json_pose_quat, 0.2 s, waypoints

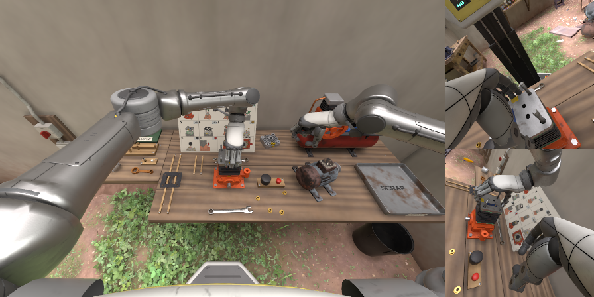R 548 -297 276, 0 0 -100, 62 79 0, 9, tips 17 32 122, 18 69 124, 7 47 80, -11 43 71. L 559 -25 184, 0 9 -100, 100 0 0, 82, tips 11 -2 133, 25 -99 135, 7 -100 135, -11 -100 131. Base. Head 0 49. Camera 134 -3 716, 66 0 -75, 0 -100 0
{"right": {"position": [0.548, -0.297, 0.276], "rotation": [0.000, -0.325, -0.946, -0.002], "gripper": 0.009, "thumb": [0.017, 0.032, 0.122], "index": [0.018, 0.069, 0.124], "middle": [0.007, 0.047, 0.080], "ring": [-0.011, 0.043, 0.071]}, "left": {"position": [0.559, -0.025, 0.184], "rotation": [0.034, -0.707, -0.706, -0.031], "gripper": 0.082, "thumb": [0.011, -0.002, 0.133], "index": [0.025, -0.099, 0.135], "middle": [0.007, -0.100, 0.135], "ring": [-0.011, -0.100, 0.131]}, "base": [0.000, 0.000, 0.000], "head": [0.001, 0.850]}

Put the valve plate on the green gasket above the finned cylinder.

{"right": {"position": [0.549, -0.297, 0.276], "gripper": 0.010, "ring": [-0.011, 0.044, 0.071]}, "left": {"position": [0.558, -0.025, 0.190], "thumb": [0.011, -0.003, 0.134], "index": [0.025, -0.100, 0.135], "middle": [0.007, -0.101, 0.135]}}
